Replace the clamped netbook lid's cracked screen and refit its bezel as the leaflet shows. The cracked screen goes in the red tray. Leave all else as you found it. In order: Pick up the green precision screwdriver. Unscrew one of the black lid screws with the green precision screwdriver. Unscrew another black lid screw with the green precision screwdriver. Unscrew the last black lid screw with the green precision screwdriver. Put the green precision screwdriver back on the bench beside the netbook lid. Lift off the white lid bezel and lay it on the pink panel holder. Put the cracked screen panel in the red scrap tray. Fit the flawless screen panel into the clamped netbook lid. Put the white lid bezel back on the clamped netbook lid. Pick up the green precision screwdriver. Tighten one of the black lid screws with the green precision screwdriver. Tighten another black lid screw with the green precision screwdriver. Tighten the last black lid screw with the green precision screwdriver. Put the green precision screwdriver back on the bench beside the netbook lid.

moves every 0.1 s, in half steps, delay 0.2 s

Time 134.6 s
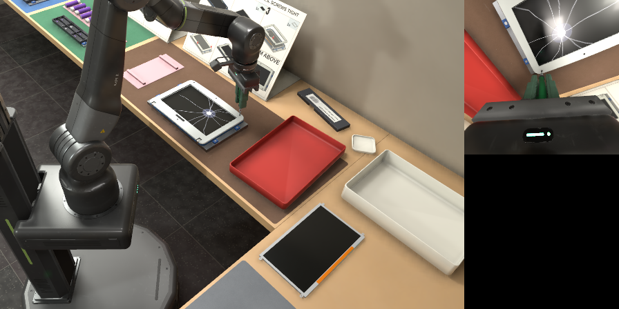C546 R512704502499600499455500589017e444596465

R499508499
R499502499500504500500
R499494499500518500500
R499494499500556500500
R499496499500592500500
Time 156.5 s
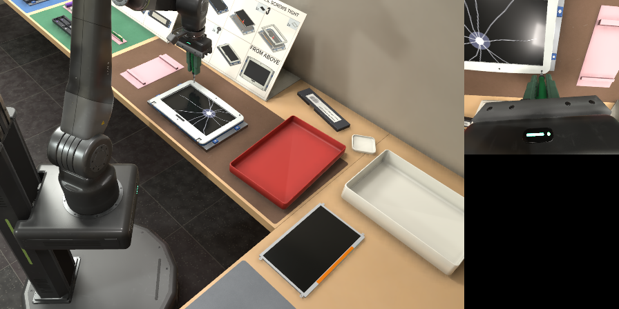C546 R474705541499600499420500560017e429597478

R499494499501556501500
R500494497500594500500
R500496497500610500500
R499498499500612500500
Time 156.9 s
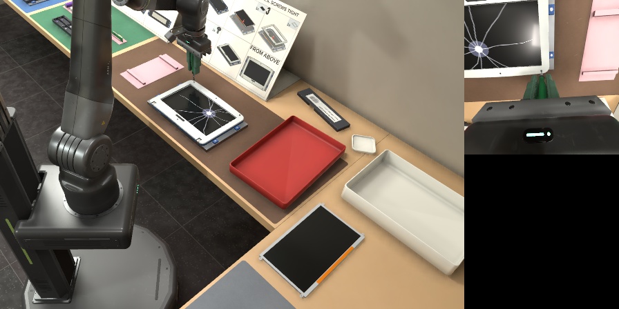C546 R474704541499600499442500582017e429597477

R499500499500612500500
R500500500500614500500
R500498500500614500500
R500498500500614500500
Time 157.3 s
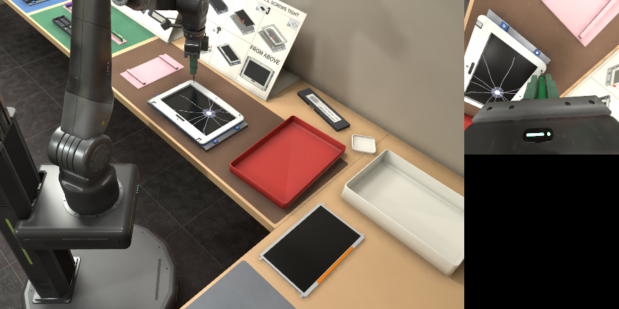C546 R474704541498600500514500599017e428596477

R499498499500614500500
R499498499500612500500
R500500500500612500500
R501500499500614500500
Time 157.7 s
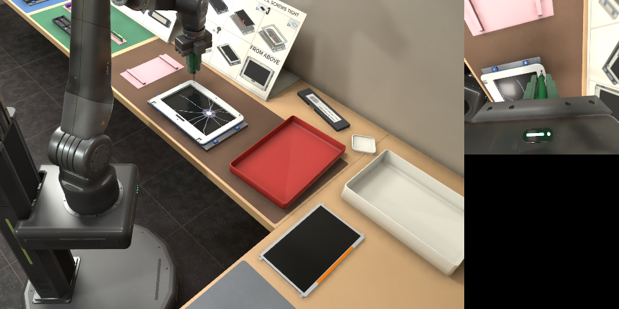C546 R474704541500600502591500543017e428596476

R500500497501614501500
R500498497501614501500
R500498497500614500500
R500500497500614500500
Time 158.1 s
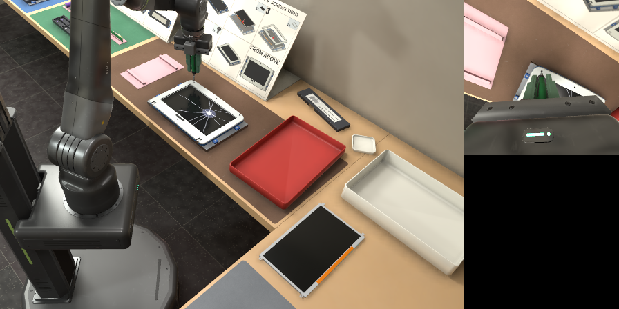C546 R474704541501600502591500458017e428596476

R500500497500614500500
R501498499501614501500
R501498499501612501500
R500498497500612500500
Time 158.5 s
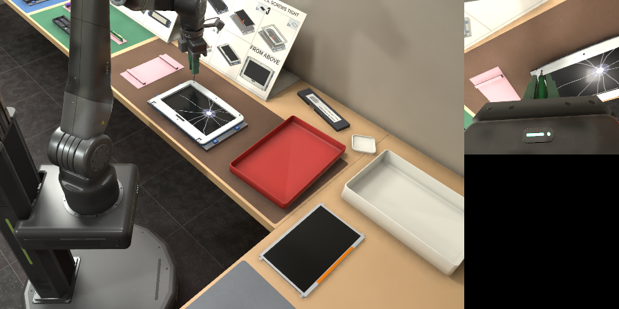C546 R474704541502600500525500403017e428596477

R499498499500614500500
R499498499500614500500
R500500497500614500500
R500500497500614500500
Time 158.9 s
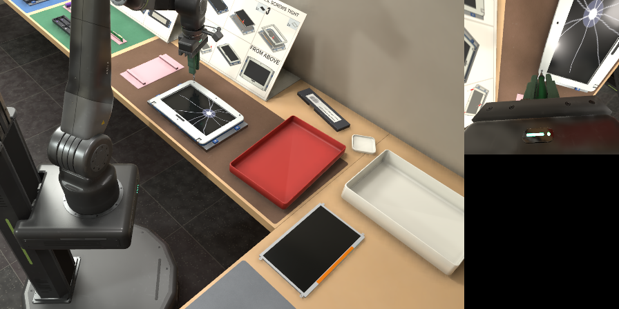C546 R474704541501600499442500419017e428596477

R499498499500614500500
R499500499500606500500
R499508496500572500500
R499514496500536500500
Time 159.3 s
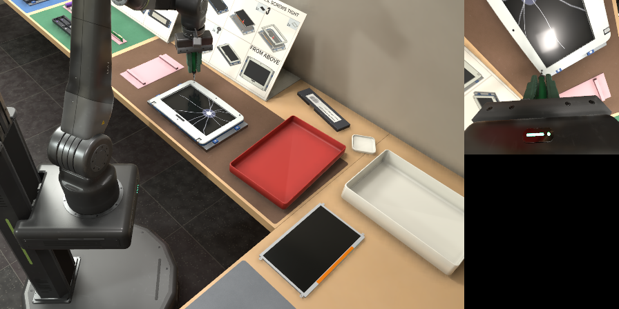C546 R474704541500600499402500482017e428597477

R499510499
R499510499500502500500
hold
hold
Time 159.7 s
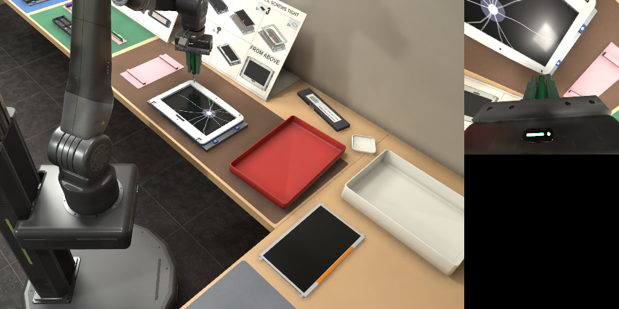C546 R474705541500600499402500518017e429597478

R499510499500450500500
R501510499500400500500
R501510499500384500500
R501510499500382500500
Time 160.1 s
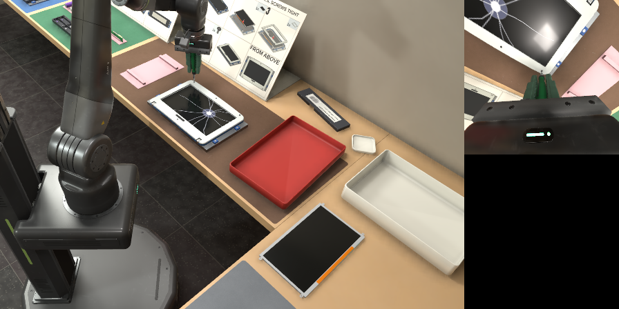C546 R474705541501600499400501492017e428597478

R500510500500380500500
R500510500500380500500
R500510500500382500500
R500510500500382500500
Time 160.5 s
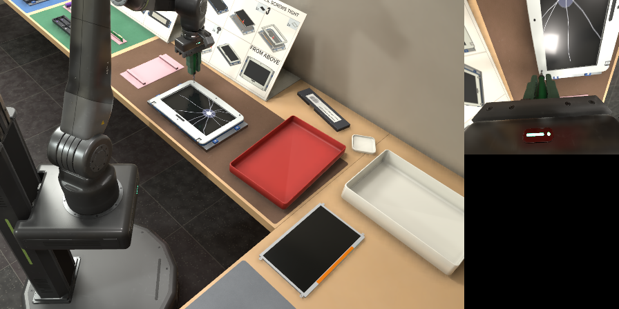C546 R474705541501600499443500418017e428597477

R500510500500380500500
R500510500500380500500
R500510500501382499500
R500510500501382499500
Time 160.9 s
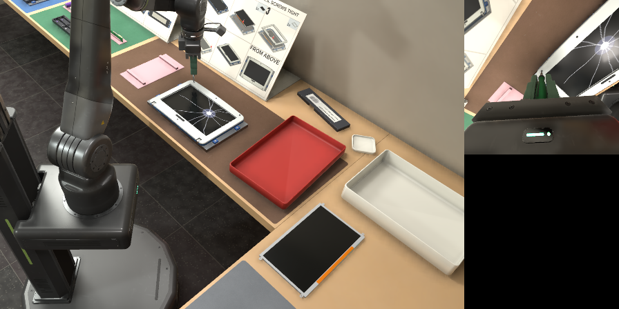C546 R474705541501600500529500404017e428597477

R500510500500382500500
R500510500500382500500
R500510500501380499500
R499510499501380499500
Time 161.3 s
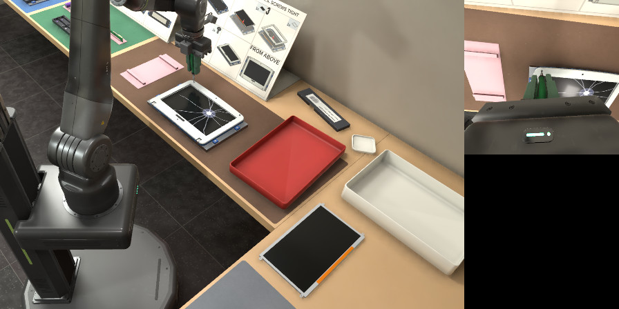C546 R474705541500600501593500463017e428596477

R500510500500382500500
R500510500500382500500
R499510499501382501500
R499510499503380500500
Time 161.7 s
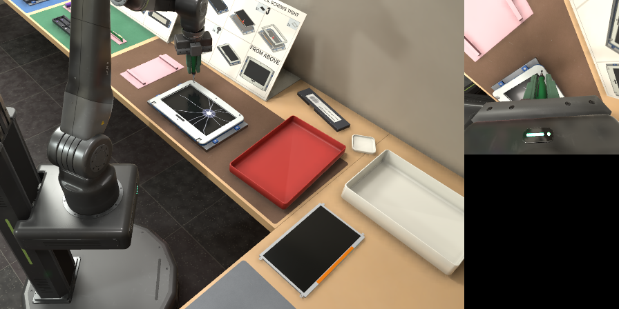C546 R474705541500600501592500539017e428596477

R499510499501380499500
R500510500500382500500
R500510500500382500500
R499510499500380500500
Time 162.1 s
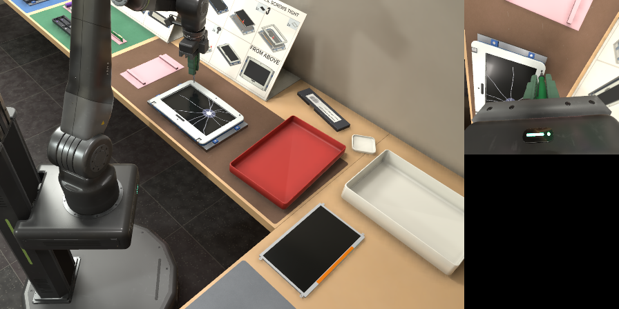C546 R474705541499600500516500599017e429597477

R499510499500380500500
R500510500501390501500
R499510499501432501500
R499510499501474501500
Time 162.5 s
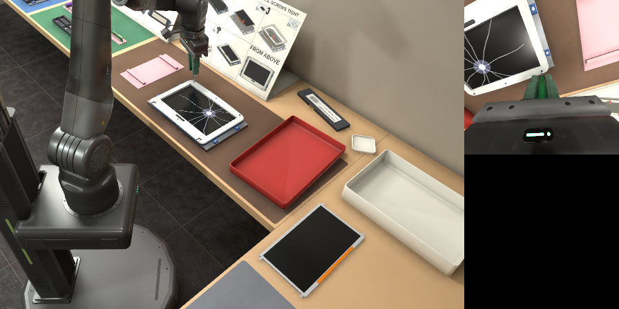C546 R474705541500600499433501574017e429597478

hold
hold
hold
R499502499500504500500
